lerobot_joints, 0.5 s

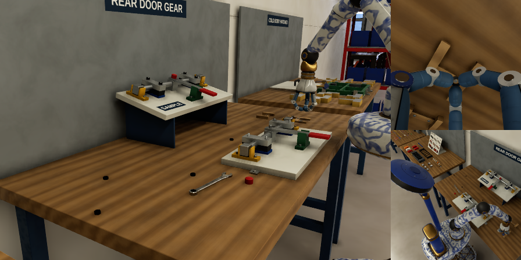R joints 37 38 5 104 -5 37 -121, 455 -253 50, 2 -1 -100, -4 100 -1, 10, tips 0 -13 133, 11 6 133, -12 6 133. Torso joints 579. Base. Camera 87 1317 376, 50 -82 -26, -85 -52 0
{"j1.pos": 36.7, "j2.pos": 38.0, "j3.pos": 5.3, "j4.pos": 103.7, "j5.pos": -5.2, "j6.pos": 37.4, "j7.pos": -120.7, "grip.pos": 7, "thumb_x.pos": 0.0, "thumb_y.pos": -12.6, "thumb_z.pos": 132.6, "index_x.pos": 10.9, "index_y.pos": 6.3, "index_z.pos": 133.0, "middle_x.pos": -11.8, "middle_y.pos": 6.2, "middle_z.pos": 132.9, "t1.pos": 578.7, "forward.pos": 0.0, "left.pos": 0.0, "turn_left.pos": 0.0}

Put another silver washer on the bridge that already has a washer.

{"j1.pos": 25.0, "j2.pos": 29.0, "j3.pos": 8.4, "j4.pos": 117.2, "j5.pos": -6.9, "j6.pos": 33.4, "j7.pos": -114.2, "grip.pos": 0, "thumb_x.pos": 0.0, "thumb_y.pos": -9.3, "thumb_z.pos": 130.5, "index_x.pos": 5.8, "index_y.pos": 3.4, "index_z.pos": 129.1, "middle_x.pos": -6.7, "middle_y.pos": 4.1, "middle_z.pos": 129.3, "t1.pos": 579.0, "forward.pos": 0.0, "left.pos": 0.0, "turn_left.pos": 0.0}
